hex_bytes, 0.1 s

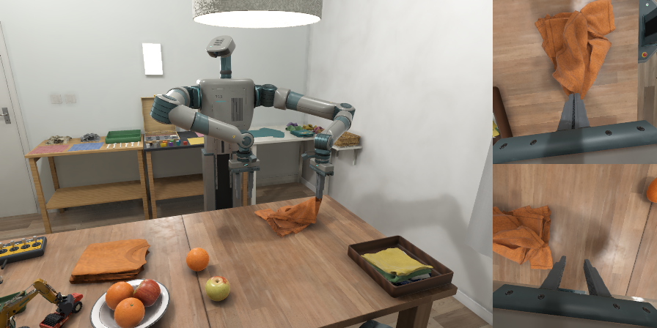R -8 559 1238, 0 100 0, -95 0 -30, 45. L 343 587 1300, 0 100 0, -33 0 94, 2. Base. Camera 712, 0 32 95, 100 0 0

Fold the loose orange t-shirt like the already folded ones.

80A8097FF800800800A6E800800800800800800FFF800800800
